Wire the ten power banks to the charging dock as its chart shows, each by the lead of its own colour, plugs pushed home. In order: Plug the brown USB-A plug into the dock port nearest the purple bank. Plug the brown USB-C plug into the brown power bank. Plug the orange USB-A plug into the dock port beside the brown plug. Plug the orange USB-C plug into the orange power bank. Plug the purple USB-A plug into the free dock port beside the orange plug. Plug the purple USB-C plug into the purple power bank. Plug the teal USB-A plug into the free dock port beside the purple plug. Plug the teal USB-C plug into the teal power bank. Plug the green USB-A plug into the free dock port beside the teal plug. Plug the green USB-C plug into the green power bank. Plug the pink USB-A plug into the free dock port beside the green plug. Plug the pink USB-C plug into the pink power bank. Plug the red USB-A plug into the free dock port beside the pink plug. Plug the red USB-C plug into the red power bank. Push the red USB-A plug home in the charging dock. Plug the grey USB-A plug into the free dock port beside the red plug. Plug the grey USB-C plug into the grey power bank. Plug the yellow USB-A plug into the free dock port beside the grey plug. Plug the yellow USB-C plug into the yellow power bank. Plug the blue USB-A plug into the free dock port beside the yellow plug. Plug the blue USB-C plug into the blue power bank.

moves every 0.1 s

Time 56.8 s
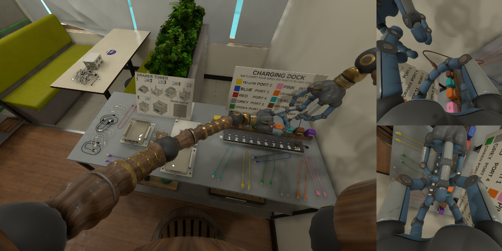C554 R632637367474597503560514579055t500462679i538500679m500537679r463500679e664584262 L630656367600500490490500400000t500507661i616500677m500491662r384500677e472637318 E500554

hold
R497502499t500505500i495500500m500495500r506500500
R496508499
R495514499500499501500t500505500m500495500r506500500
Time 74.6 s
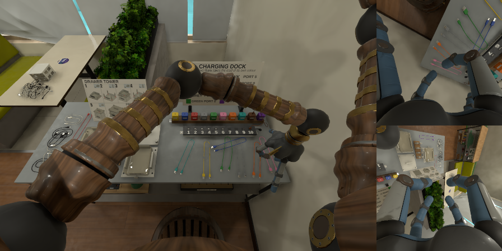C554 R482517377429571500450450571056t500462679i538500679m500538679r462500679e605530336 L593661318500600500404500528024t500522663i644500660m500478663r354500657e493568337 E500554

hold
L499500499
hold
hold
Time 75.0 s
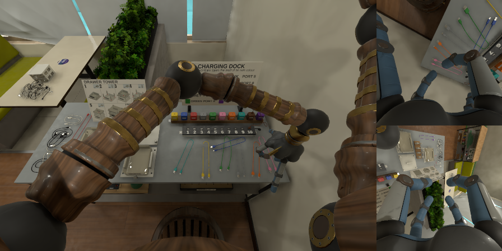C554 R482517377429571500450450571056t500462679i538500679m500538679r462500679e604530337 L592662318500600500404500528024t500522663i644500660m500478663r354500657e492568338 E500554

L498500499
R499499498 L499507498
L500517498
L500530498
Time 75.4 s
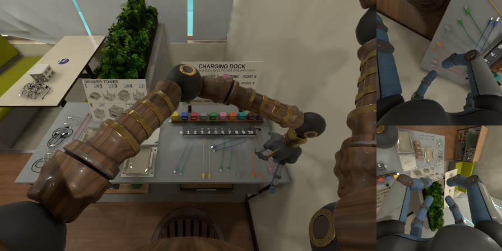C554 R482517377429571500450450571056t500462679i538500679m500538679r462500679e604530337 L592667318500600500404500528024t500522663i644500660m500478663r354500657e493570337 E500554

L500541499e504523495
L499547499e506526493
L498548499e505529492
L498548498e505530491
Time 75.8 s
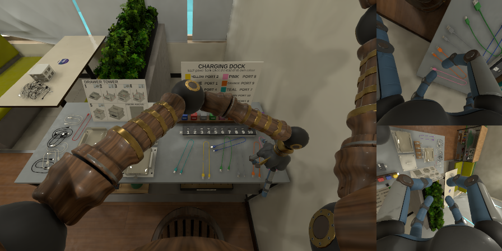C554 R482517377429571500450450571056t500462679i538500679m500538679r462500679e604530336 L592685318499600500404499528024t500522663i644500660m500478663r354500657e495581334 E500554

L499545498500500499500e506528490
L499533498
L499521498
L499510499
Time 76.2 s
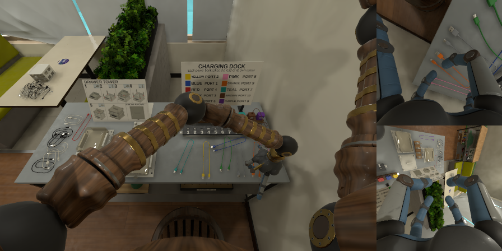C554 R482517377429571500450450571056t500462679i538500679m500538679r462500679e604530337 L592702318500600500404500528024t500522663i644500660m500478663r354500657e497591331 E500554

hold
hold
hold
hold
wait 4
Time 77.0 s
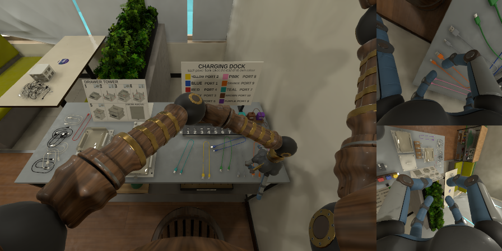C554 R482517377429571500450450571056t500462679i538500679m500538679r462500679e604530337 L592702318500600500404500528024t500522663i644500660m500478663r354500657e497591331 E500554

L500499498
hold
hold
hold
L499506498
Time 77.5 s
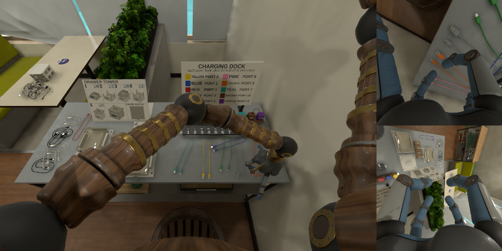C554 R482517377429571500450450571056t500462679i538500679m500538679r462500679e604530337 L593702318500600500404500528024t500522663i644500660m500478663r354500657e497591331 E500554

L498513497
L497520495
L497525495e504514492
L497526495e505514491
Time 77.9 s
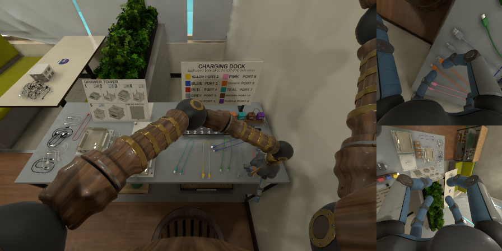C554 R482517377429571500450450571056t500462679i538500679m500538679r462500679e604530337 L592709317500600500404500528024t500522663i644500660m500478663r354500657e498596328 E500554

L498521497
L498516498
L499512499
L499507499
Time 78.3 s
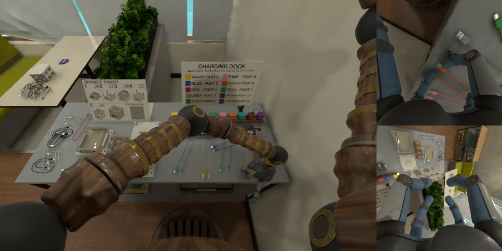C554 R482517377429571500450450571056t500462679i538500679m500538679r462500679e604530337 L592719316500600500404500528024t500522663i644500660m500478663r354500657e499601325 E500554

L499504499
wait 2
Lm499498502
hold
Lm498497503
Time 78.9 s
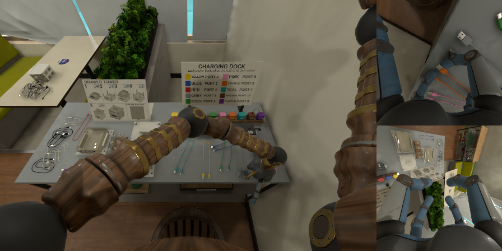C554 R482517377429571500450450571056t500462679i538500679m500538679r462500679e604530337 L592720316501600500404501528023t500522663i644500660m501479662r354500657e499602325 E500554

hold
Lm498497503
Lt500497500i502500498m499501502
Lt500495500m500504501
Lt500495500
Lt500495500m499504501
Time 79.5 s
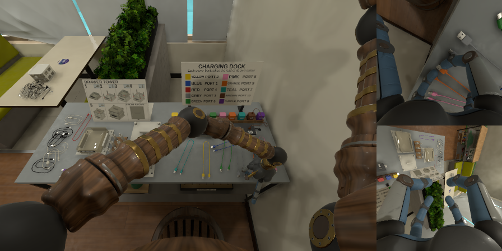C554 R482517377429571500450450571056t500462679i538500679m500538679r462500679e604530337 L592720316501600500404501528015t500517663i643500661m501483662r354500657e499602325 E500554

Lt500495500m499504501
Lt500495500m499504501
Lt500499500m499500500
Lt500497497i502500498m499505496r503500502
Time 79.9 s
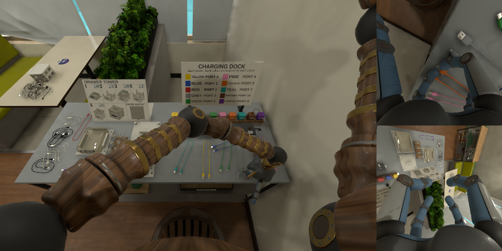C554 R482517377429571500450450571056t500462679i538500679m500538679r462500679e604530337 L592720316501600500404501528008t500513664i643500661m501486663r354500657e499602325 E500554

Li499500500r506500505
Lt500496498i499500501m499506497r507500506
L499500499t500497498i499500500
Lt500496498i501500499m499506497r507500505
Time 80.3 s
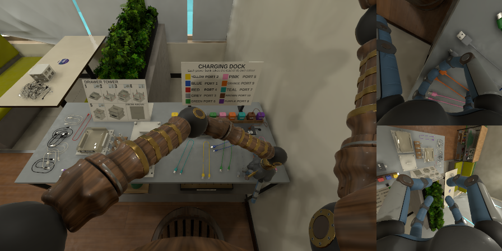C554 R482517377429571500450450571056t500462679i538500679m500538679r462500679e604530337 L592720316500600500404500528008t500513663i639500663m501486662r359500661e499602325 E500554

Lt500496497i499500500m499507496r507500505
Lt500495496i494500505m499507495r508500506
Li492500506m499508495r508500506
L499499498t500494496i492500505m498509494
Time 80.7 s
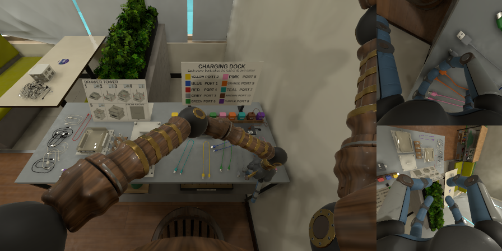C554 R482517377429571500450450571056t500462679i538500679m500538679r462500679e604530337 L592720316501600501404500528007t500513663i635500666m502486662r361500663e499602325 E500554

L498497498t500494495i498500502r508500506
L498495498t500493495i497500502m498510493r508500506
L499492498t500492494i494500503m498511492r508500505
L499491499t500493495i495500503m498509494r508500505
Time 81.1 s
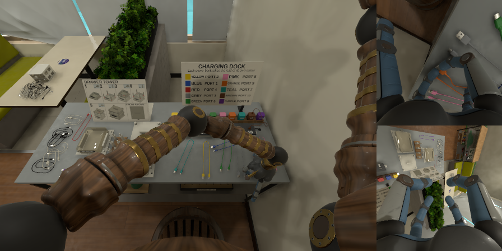C554 R482517377429571500450450571056t500462679i538500679m500538679r462500679e604530337 L592718316500600501404500528007t500513663i629500670m502487662r368500668e499601326 E500554

L499491499t500495496i494500503m498506496r508500505
L499492499i492500504r508500505
L499494499i493500504r509500505
L499496500i493500503r506500503
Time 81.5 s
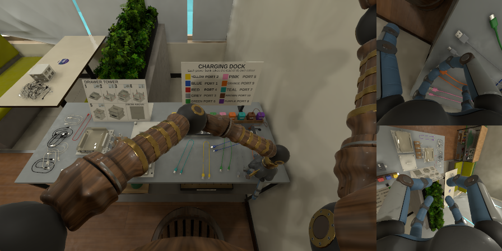C554 R482517377429571500450450571056t500462679i538500679m500538679r462500679e604530337 L592715316500600500404500528006t500513663i622500674m501487662r376500674e498600327 E500554

Le504498499
Lt500496497i496500501r503500501
hold
Lr503500501
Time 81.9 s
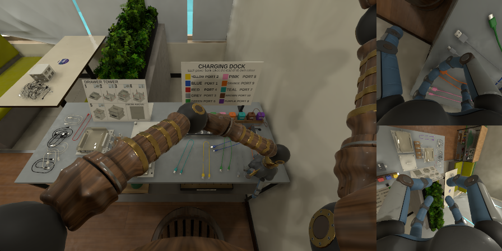C554 R482517377429571500450450571056t500462679i538500679m500538679r462500679e604530337 L592715316500600500404500528006t500512663i615500677m500487662r384500677e499598327 E500554

hold
L499498499
L499494499
L499487499
L499477499
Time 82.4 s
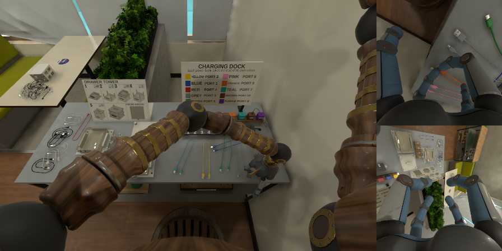C554 R482517377429571500450450571056t500462679i538500679m500538679r462500679e604530337 L592711316500600500404500527006t500512663i615500677m500487662r384500677e498597328 E500554

L498467498e497482509
L498458499m500506496e496475511
L499451499t500495496m500508495e495473511
L499446499t500494496m500509494e496472510
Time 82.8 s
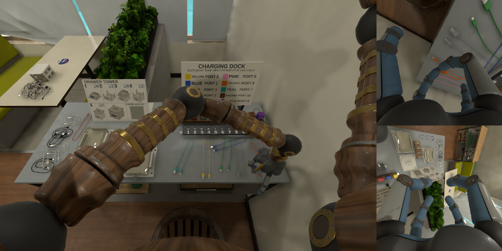C554 R482517377429571500450450571056t500462679i538500679m500538679r462500679e604530337 L592692316501600500404501528005t500512662i615500677m500487662r384500677e495586333 E500554

L499444498t500493495m500510493e498471508
L499443499t500492494m500512491e497471507
L500442499m500513490e496471506
L499442499e496470505
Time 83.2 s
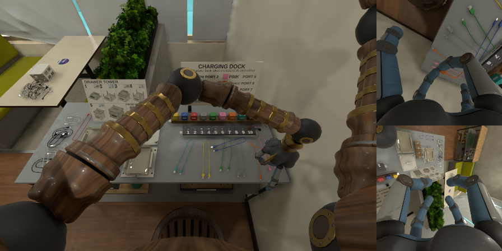C554 R482517377429571500450450571056t500462679i538500679m500538679r462500679e604530337 L592667316501600500404501528005t500512663i615500677m500487662r384500677e493573337 E500554

Re499502501 L497442500t500491493e495469505
Re499504501 L491444503501502499500e487470508
L481449507502504497500e475472513
L464459515504507494500e453474521
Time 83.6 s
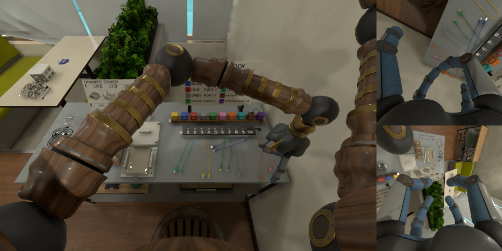C554 R482517377429571500450450571056t500462679i538500679m500538679r462500679e604530337 L586644319505600503405504532005t500512663i615500677m500487662r384500677e485559341 E500554

L450468521506510491500e434477525
L442473524507511490500e424481523
L441474524507512490500e421484517
L443475523507512491500e419486511
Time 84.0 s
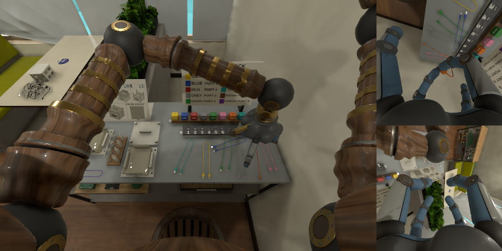C554 R482517377429571500450450571056t500462679i538500679m500538679r462500679e604530336 L566634328520597511412513546005t500512663i615500677m500487662r384500677e454549350 E500554

L444474521507512492500e419488504
L446473521507512493500e418489498
L446473521506513493500e418492491
L445471522506513494500e418493484
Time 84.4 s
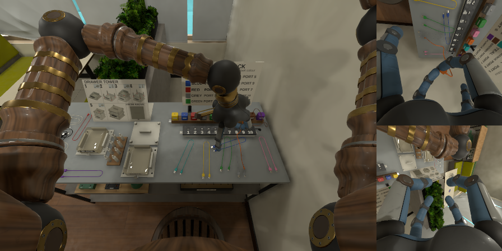C554 R483517377429571500450450571056t500462679i538500679m500538679r462500679e605530336 L540620339536592516427517566005t500512663i615500677m500487662r384500677e418543350 E500554

L444470522507512494500e418498478
L445469521507512494500e421501472
L445467521507513495500e423503466
L446466521506513495500e429508462
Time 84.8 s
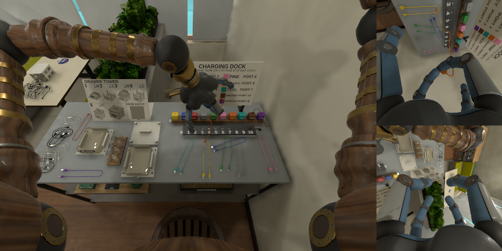C554 R483517377429571500450450571056t500462679i538500679m500538679r462500679e606530336 L517606349547586519442514580005t500512663i615500677m500487662r384500677e384542338 E500554

L448466521506513495500e436511460
L449466520506513496500
L449465520505512496500
L450463520504512496500
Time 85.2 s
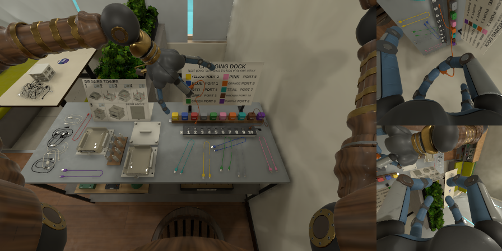C554 R483517377429571500450450571056t500462679i538500679m500538679r462500679e606530337 L494591358556581516460509591005t500512663i615500677m500487662r384500677e358548320 E500554

L450462520504513497500e471521472
L451461519504513497500e477518476
L451460519504513497500e484516482
L452459519504513497500e490512488
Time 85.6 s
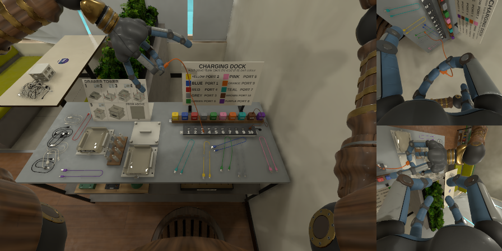C554 R483517377429571500450450571056t500462679i538500679m500538679r462500679e606530336 L472573367562578511479504598005t500512663i615500677m500487662r384500677e347555308 E500554

L452458519503512497500e495508494
L453458518502512498500e500504501
R501501498 L456460516502512498500e503498504
R496506498 L467468512501510498500e505494506
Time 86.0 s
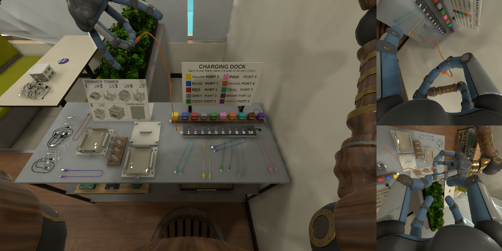C554 R482518377429571500450450571056t500462679i538500679m500538679r462500679e606530337 L451556374567575503496500600005t500512663i615500677m500487662r384500677e345556305 E500554

R489511497 L479478508500507499500
R480519497 L490487505
R473528496e488512510 L498495501500501500500
R469531496e486512510 Lt500492494i500500501m500512491
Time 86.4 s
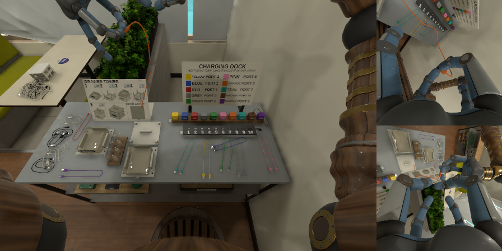C554 R472528376430571500450450571056t500462679i538500679m500538679r462500679e602534339 L447552376567574500501499600005t500512663i615500677m500487662r384500677e346555306 E500554

R469530495e485513510 Lt500495496i499500501m500508494r501500501
R476524496e486512509 Lt500496497m500506496
R485515497e491508506 Li499500500r501500500
R494507498
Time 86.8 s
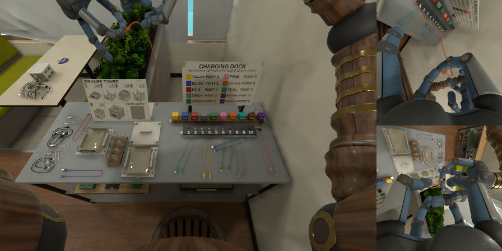C554 R462537375430571500450451571056t500462679i538500679m500538679r462500679e598537342 L447552376567574500501499600005t500512663i614500677m500487662r385500678e346555306 E500554

R500502498
hold
R502499498
R501499498500499500500
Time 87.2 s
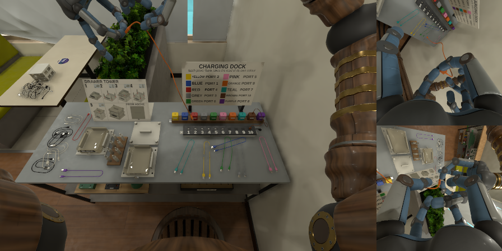C554 R462538375429571500450450571056t500462679i538500679m500538679r462500679e597538342 L447552376567574500501499600005t500512663i615500677m500487662r385500677e346555306 E500554

hold
hold
hold
hold
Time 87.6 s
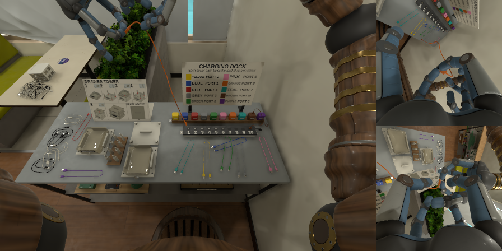C554 R462538375430571499449450571056t500462679i538500679m500538679r462500679e597538343 L447552376567574500501500600005t500512663i615500677m500487662r385500677e346555306 E500554

hold
R503499498
R504499498 L503499499
R506499498 L504499499
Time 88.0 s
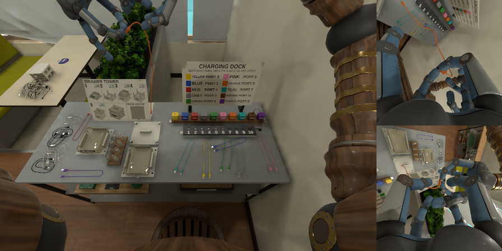C554 R463537375430571499449450571056t500462679i538500679m500538679r462500679e598538343 L448552376567574500501499600005t500512663i615500677m500487662r385500677e346555306 E500554

R506499499
L503499498
R502499498
hold
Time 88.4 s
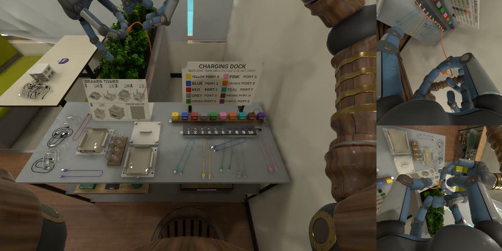C554 R464537375429571499450450571056t500462679i538500679m500538679r462500679e598538342 L448552376567574500501499600005t500512663i615500677m500487662r385500677e346555306 E500554

hold
hold
hold
hold
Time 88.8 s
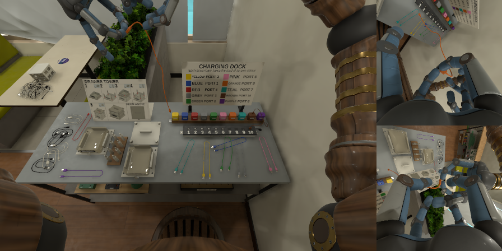C554 R464537375430571499449450571056t500462679i538500679m500538679r462500679e598538342 L448552376567574500501499600005t500512663i615500677m500487662r385500677e346555306 E500554

hold
hold
hold
hold
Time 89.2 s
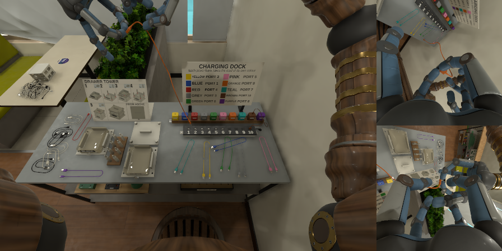C554 R464537375430571499449450571056t500462679i538500679m500538679r462500679e598538342 L448552376567574500501500600005t500512663i615500677m500487662r385500677e346555306 E500554

hold
hold
hold
hold
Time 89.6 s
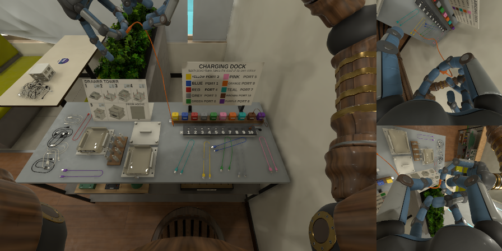C554 R464537375430571499449450571056t500462679i538500679m500538679r462500679e598538342 L448552376567574500501500600005t500512663i615500677m500487662r385500677e346555306 E500554

hold
hold
hold
hold
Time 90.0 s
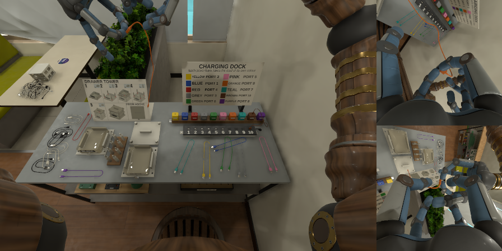C554 R464537375430571499449450571056t500462679i538500679m500538679r462500679e598538342 L448552376567574500501500600005t500512663i615500677m500487662r385500677e346555306 E500554

Rt500501500
R498502499500501501500t500506500i496500500m500495500r505500500
R494506499
R491510499499501501500t500506500i495500500m500495500r505500500
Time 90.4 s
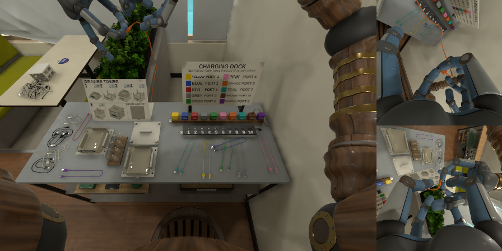C554 R461539375429570500451450571047t500467679i535500679m500534679r466500679e598539343 L448552376567574500501499600005t500512663i615500677m500487662r385500677e346555306 E500554

R488512499498502501500t500506500i495500500m500495500r505500500
R486514499498503502500t500506500i495500500m500495500r505500500
R486513499498502502500t500506500i495500500m500495500r505500500e493507504
R490511499499502502500t500506500i495500500m500495500r505500500e495506503
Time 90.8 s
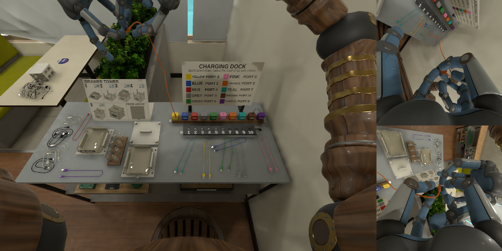C554 R455545376427569500454452575034t500475679i530500679m500528679r471500679e595542344 L448552376567574500501500600005t500512663i615500677m500487662r385500677e346555306 E500554

R494507498t500506500i495500500m500495500r505500500 L502499498
R498504498500501501500t500506500i495500500m500495500r505500500
Rt500506500i495500500m500494500r505500500
Rt500506500i495500500m500495500r505500500
